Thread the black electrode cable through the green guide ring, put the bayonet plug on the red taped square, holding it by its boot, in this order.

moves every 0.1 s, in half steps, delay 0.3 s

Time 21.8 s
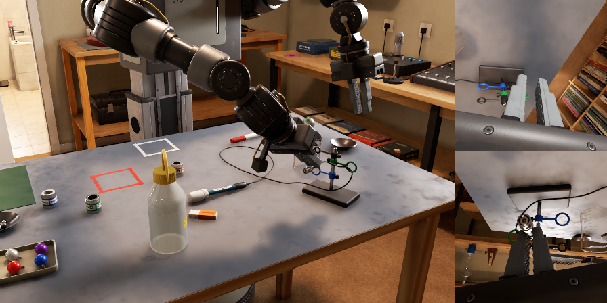C522 R550597472561570537431524568007e453523470 L583576498521596484570474433013e577495567

R407490546503506508500e416478489
R406492545502504507500e417480494
R406492543502504505500e415486497
R405496541504506506500e420486501
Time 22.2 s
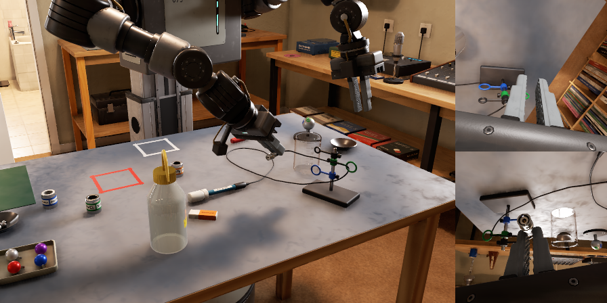C522 R530594482561571535434520573007e433517464 L583576498521597484570474433013e578494568

R407498537504506506500e419490505
R405504534504504506500
R403510529503506508500
R402512522503506508500
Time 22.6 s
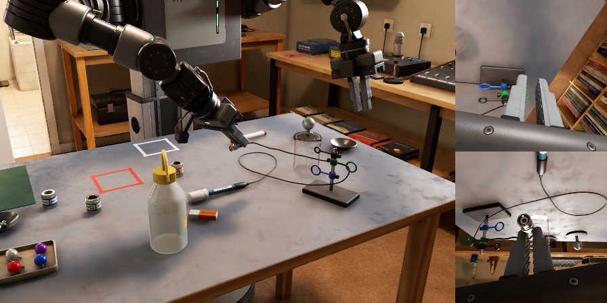C522 R510593491559573534437516576007e415514464 L583575498521597484570474433013e578494568

R398518519504506506500e403522525
R399518517502506505500e402528533
R399520517502506505500
R399520517504506506500
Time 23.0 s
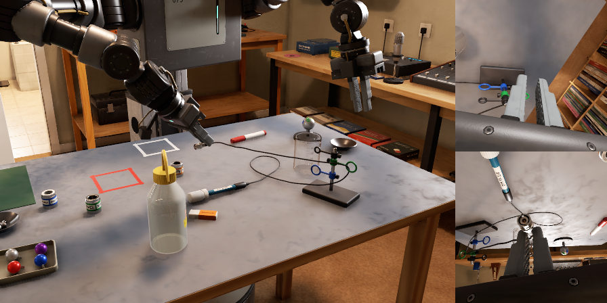C522 R489595497557575533440511579007e396515467 L583576498521597484570474433013e578494568

R401520518504506506500
R401522518502506505500 L502500501
R405528519502506507500
R407536520503506508500
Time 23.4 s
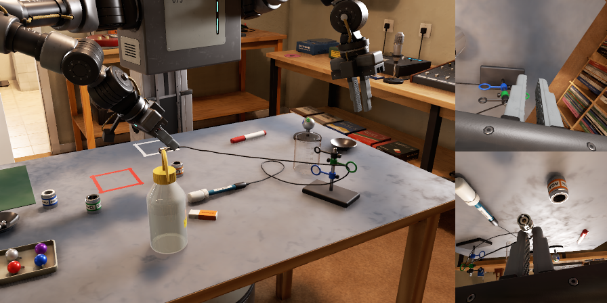C522 R468599500556576532444507582007e374520475 L583576498521597484570474433013e578494568

R413540520504504506500
R419544520505504504500
R433546519502504505500
R447546516500504504500
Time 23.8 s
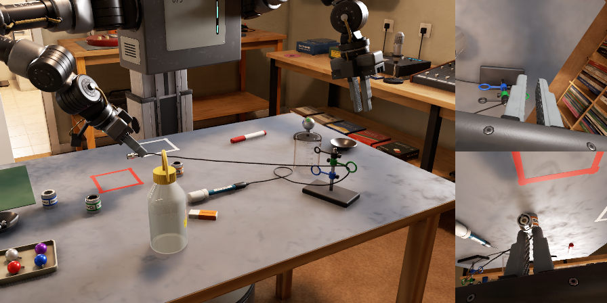C522 R447606504554578531447503585007e355524488 L583576498521597484570474433013e578494568

R464542510e489500511
R478538507e501498496
R489532502
R496524500
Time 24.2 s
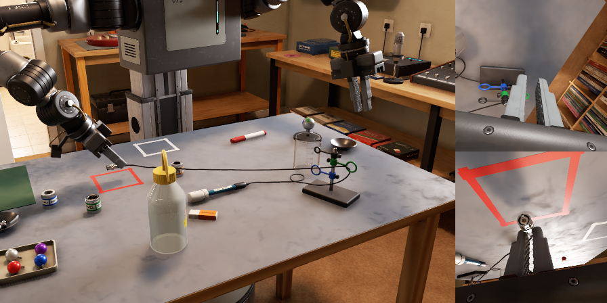C522 R435614508553579531449501586007e346527498 L583576498521597484570474433013e578494568

R498514499
R499508502
R499504502
hold
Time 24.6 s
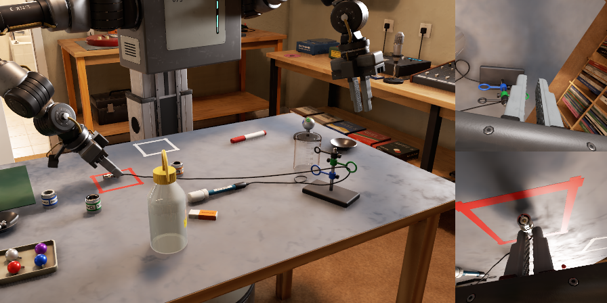C522 R432622509553579531449501586007e347527497 L583576498521597484570474433013e578494568

hold
R500500500500500500523
hold
hold
hold
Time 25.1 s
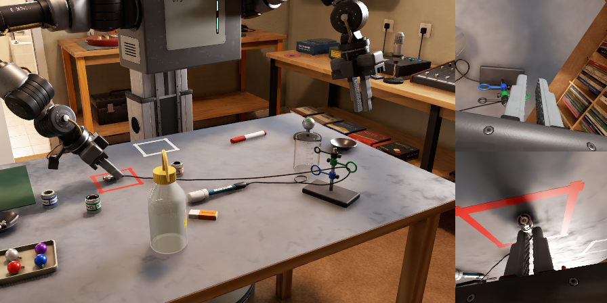C522 R432623509553579530450501586007e347527497 L583576498521597484570474433013e578494568

hold
hold
hold
R500496500
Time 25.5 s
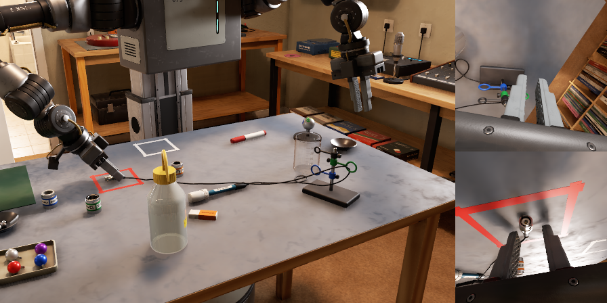C522 R432623509553579530449501586030e347527497 L583576498521597484570474433013e578494568

R500492500
R500482500
R498472499
R491460496
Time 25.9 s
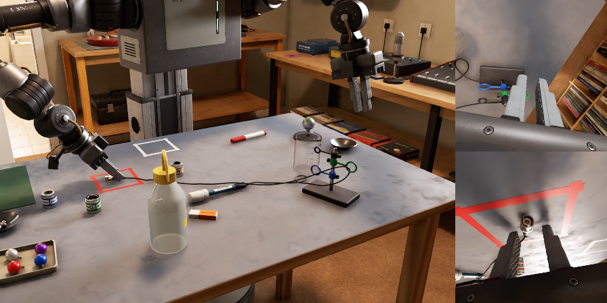C522 R432623509553579530449501586030e347527497 L583576498521597484570474433013e578494568

R484448492
R475438486
R469430481
R467430481502500501500
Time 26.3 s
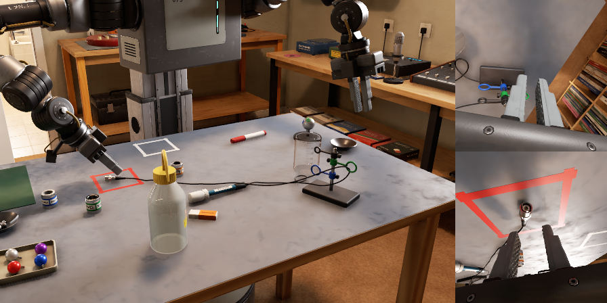C522 R431617508553579530450501586030e344526501 L584576498521597484570474433013e578494568

R470436482
R477454487
R485468490
R493486495
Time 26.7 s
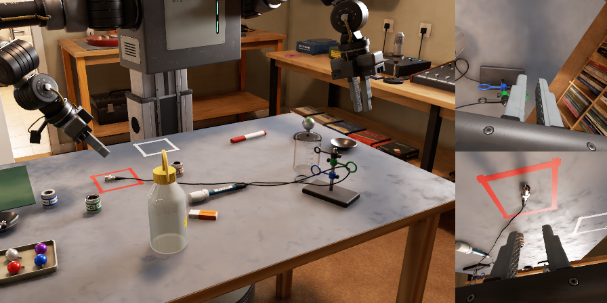C522 R424602505553579530450501587030e336525512 L583576498521597484570474433013e578494568

hold
R502500501500500500500
hold
hold
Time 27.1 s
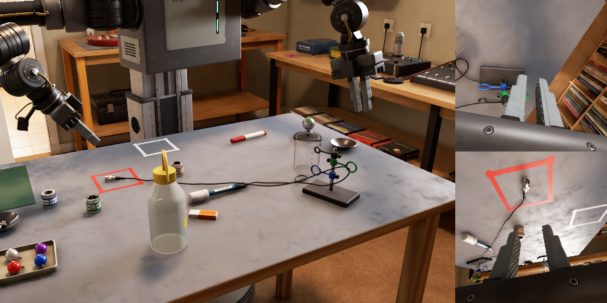C522 R421595502553579531450500586030e334524516 L583576498521597484570474433013e578494568

hold
hold
hold
hold
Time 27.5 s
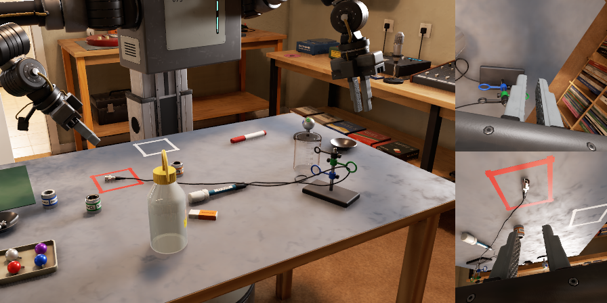C522 R421595502553579531450500587030e334524516 L583576498521597484570474433013e578494568

hold
hold
hold
hold
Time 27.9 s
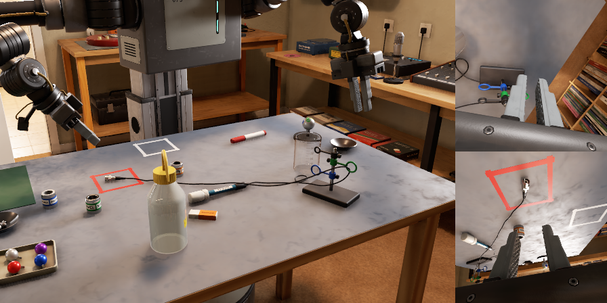C522 R421595502553579531450500586030e334524516 L583576498521597484570474433013e578494568

done
